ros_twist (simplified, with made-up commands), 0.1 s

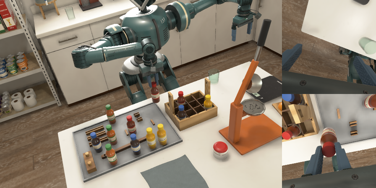R 362 -182 972, 0 0 -100, -16 -99 0, 26. L 345 443 999, 0 0 -100, 0 -100 0, 110. Base. Camera 1293 -668 1720, -73 32 -61, 50 85 -15

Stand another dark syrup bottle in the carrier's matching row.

right_twist: {linear: {x: 0.070, y: 0.191, z: 0.135}, angular: {x: 0.00, y: 0.00, z: 0.00}}
right_gripper: {position: 0.000}
left_twist: {linear: {x: 0.000, y: 0.000, z: 0.000}, angular: {x: 0.00, y: 0.00, z: 0.00}}
left_gripper: {position: 0.110}
cmd_vel: {linear: {x: 0.000, y: 0.000}, angular: {z: 0.00}}
